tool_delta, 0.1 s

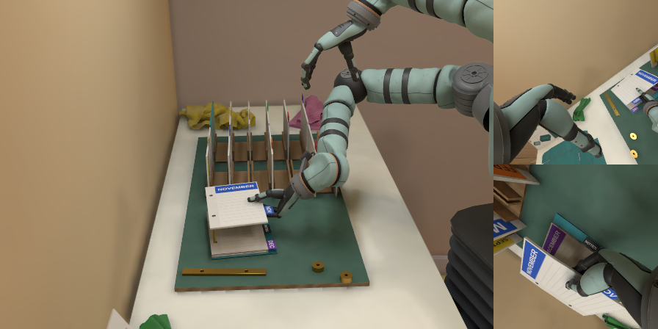R -9 703 1238, -99 -2 10, -3 100 -5, 0, tips 12 34 104, 20 44 105, 5 44 105. L 148 356 1088, 0 100 0, 97 0 23, 81, tips 13 10 103, 18 -89 104, 3 -90 105. Base. Camera 800, -1 44 90, 100 3 0

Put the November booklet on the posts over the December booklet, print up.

R500508501497500500500t506536478i495480489m498483489 L500500500
